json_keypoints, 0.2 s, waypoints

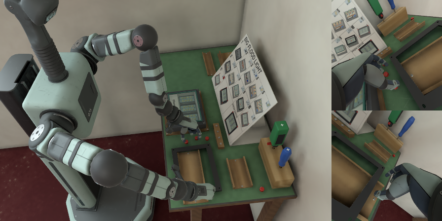R 553 -220 830, -3 22 -97, 99 16 1, 33, tips 12 8 105, 12 70 105, 5 36 63, -9 34 56. L 499 21 828, 7 -26 -96, -97 -25 0, 33, tips 13 -8 104, 13 -71 105, 5 -37 63, -8 -34 56. Base. Camera 536 -674 1869, -12 63 -77, 99 9 -8
{"right": {"points": [556.3, -246.6, 946.9, 526.8, -224.3, 829.7, 578.7, -215.9, 830.1], "thumb": [12.5, 8.3, 104.5], "index": [12.3, 70.4, 105.2], "middle": [5.4, 36.5, 62.7], "ring": [-8.7, 33.5, 55.9]}, "left": {"points": [491.4, 51.9, 943.5, 473.6, 14.1, 827.9, 525.2, 27.6, 827.8], "thumb": [12.8, -7.9, 104.4], "index": [12.8, -70.8, 105.4], "middle": [5.3, -37.0, 62.6], "ring": [-8.2, -33.7, 55.8]}, "base": [0.0, 0.0, 0.000]}

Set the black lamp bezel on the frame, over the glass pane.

{"right": {"points": [558.0, -252.7, 940.7, 528.3, -231.0, 823.5, 580.1, -222.7, 823.7], "thumb": [12.4, 8.5, 104.4], "index": [12.3, 70.5, 105.2], "middle": [5.4, 36.5, 63.0], "ring": [-8.7, 33.5, 56.0]}, "left": {"points": [492.3, 48.7, 933.3, 475.1, 10.2, 817.8, 526.9, 24.1, 817.9], "thumb": [12.8, -6.9, 104.4], "index": [12.7, -71.0, 105.3], "middle": [5.3, -37.0, 62.9], "ring": [-8.2, -33.7, 56.1]}, "base": [0.1, 0.1, 0.000]}
